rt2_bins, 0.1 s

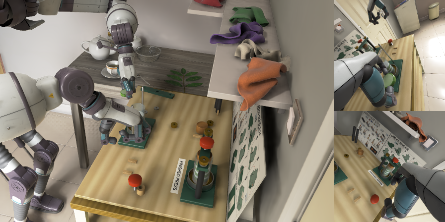R 687 -276 231, 2 1 -100, 93 37 2, 29, tips 24 24 134, 25 92 135, 8 54 93. L 546 114 140, 1 -1 -100, -58 81 -1, 24, tips 24 -27 134, 25 -89 135, 9 -55 83. Base. Camera 936 -907 841, -16 80 -58, 97 24 6

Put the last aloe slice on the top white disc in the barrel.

0 128 128 128 128 128 128 194 128 128 128 128 128 128 128 128 128 135 117 134 128 127 141 209 128 128 128 128 128 128 128 128 128 128 128 128
